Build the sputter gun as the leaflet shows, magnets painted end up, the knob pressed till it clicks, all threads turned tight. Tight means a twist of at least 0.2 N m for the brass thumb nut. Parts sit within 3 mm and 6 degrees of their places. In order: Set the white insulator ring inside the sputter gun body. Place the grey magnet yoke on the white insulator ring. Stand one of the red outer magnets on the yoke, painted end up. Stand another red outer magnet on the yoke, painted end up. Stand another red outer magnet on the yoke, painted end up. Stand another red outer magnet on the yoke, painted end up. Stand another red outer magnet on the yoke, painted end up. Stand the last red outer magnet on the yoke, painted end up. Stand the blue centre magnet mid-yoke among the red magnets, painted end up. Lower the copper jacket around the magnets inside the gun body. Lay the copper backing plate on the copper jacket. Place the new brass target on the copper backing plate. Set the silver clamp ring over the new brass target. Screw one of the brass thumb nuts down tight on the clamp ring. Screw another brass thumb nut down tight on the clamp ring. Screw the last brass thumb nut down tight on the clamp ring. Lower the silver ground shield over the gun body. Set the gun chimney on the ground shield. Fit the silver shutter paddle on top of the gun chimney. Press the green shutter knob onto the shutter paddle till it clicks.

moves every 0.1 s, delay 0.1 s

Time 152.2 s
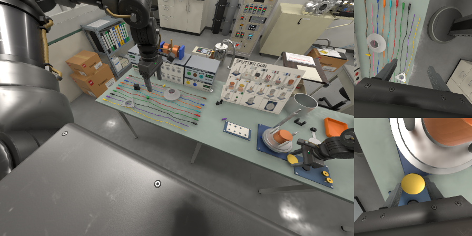C556 R663673296491600504539500592059e647575245 L473596360500600500460500408080e417509342

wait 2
R500499500500500500504
R499498500
R499490500
R500481500
R499470502
R497463504500501499500
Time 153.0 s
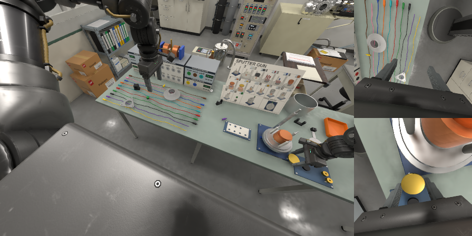C556 R663670297491600504539500592059e648573243 L473596360500600500460500408080e417509342

R493458511499507499500
R489458517498513498500e501472510
R486457522498517498500e499465517
R485454526498518497500e495461521
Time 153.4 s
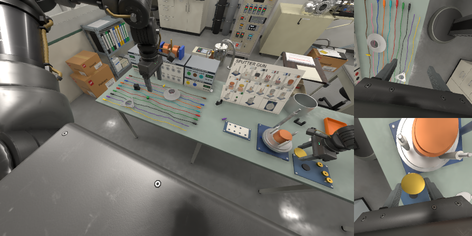C556 R660654301493600504548500588059e650564244 L473596360500600500460500408080e417509343

R482456529498520497500e490462526
R481462530497520497500e485465532
R480478531497518498500e480475536
R481494531498515498500e477489537
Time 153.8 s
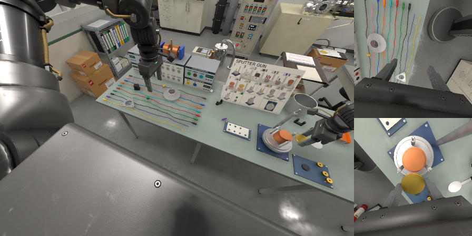C556 R654638311498600503568499573059e646548254 L473596360500600500460500408080e417509342

R486509523499509499500
R492517513
R498521504
R500518500
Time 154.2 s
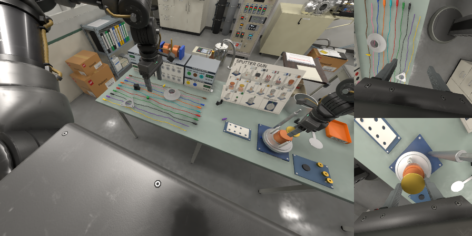C556 R647637322500600500580500560059e639547264 L473596360500600500460500408080e417509342

R500511499
hold
R499499501
hold
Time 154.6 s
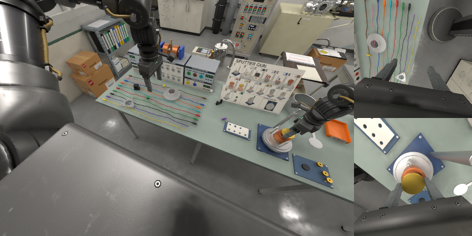C556 R647643322500600500580500561059e638551266 L473596360500600500460500408080e417509342

hold
hold
hold
hold
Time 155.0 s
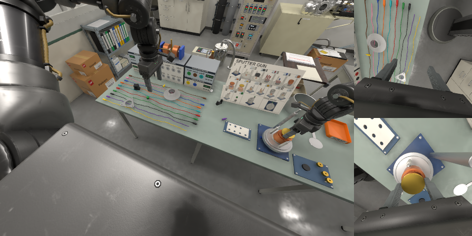C556 R647643322500600500580500561059e638551266 L473596360500600500460500408080e417509342

hold
R500500500
R501502499
R501504499
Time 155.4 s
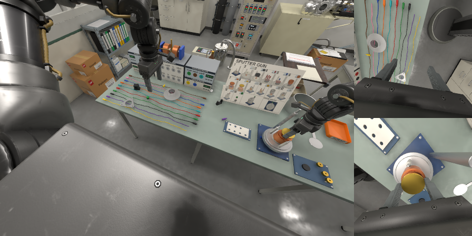C556 R647643322500600500580500561059e638551266 L473596360500600500460500408080e417509342

R501504499
R500504500
R500503500
R500503500
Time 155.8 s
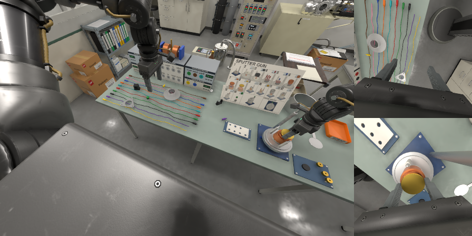C556 R647645322500600500580500561059e638552266 L473596360500600500460500408080e417509342

R500502499
R500502499
hold
R500500500
hold
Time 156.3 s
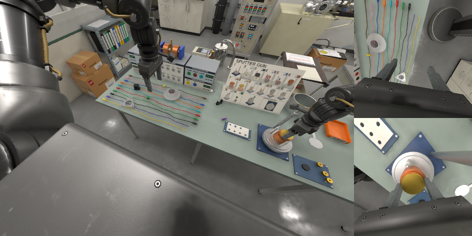C556 R647646322500600500580500561059e638553266 L473596360500600500460500408080e417509342

hold
hold
R500500500500500500510
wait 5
R500491500 L494506503500497500530
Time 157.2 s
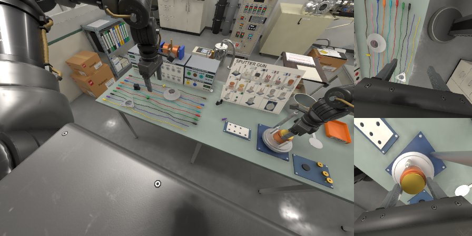C556 R647646322500600500580500561069e638553266 L473596360500600500460500408080e417509342

R499482499 L488513507500493500500
R495475497 L480522512500489500500
R489471493 L473528515500486500500
R483468488e508473485 L468533518500483500500
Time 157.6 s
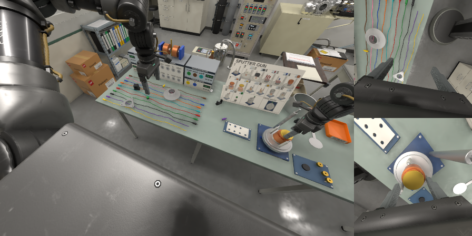C556 R647641322500600500580500561069e639549265 L470599362500600500467500406099e413513343

R478467484e507468484 L467535519500481500500
R473465480e506466482 L466537519500481500500
R471464479e504466482 L466536520501481500500
R471463478e501464483 L466536520501481500500
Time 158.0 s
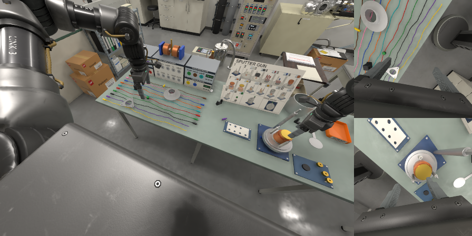C556 R638626315500600500580499561069e642537258 L455616371500600499495499400110e405523344

R471463478e500467483 L466537520501481500500e482531499
R471463478e498468484 L466537520500481500500e484533499
R470463479e496468485 L465537520500481500500e486533499
R472465481e495471487 L466536521501481500500e490529499
